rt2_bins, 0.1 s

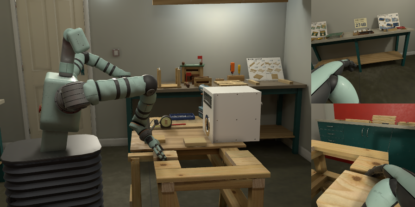R 479 -142 801, 62 -20 -76, -30 -95 1, 81, tips 11 -5 104, 17 93 101, 5 93 104. L 333 581 980, -1 62 -79, 100 1 0, 81, tips 13 31 89, 17 -110 90, 3 -111 91. Base. Camera 24 -1489 1337, 29 94 -20, 95 -30 -3

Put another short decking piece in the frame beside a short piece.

0 128 128 128 128 128 128 33 128 128 128 128 128 128 128 128 128 128 128 128 128 128 128 0 128 128 128 128 128 128 128 128 128 128 128 128
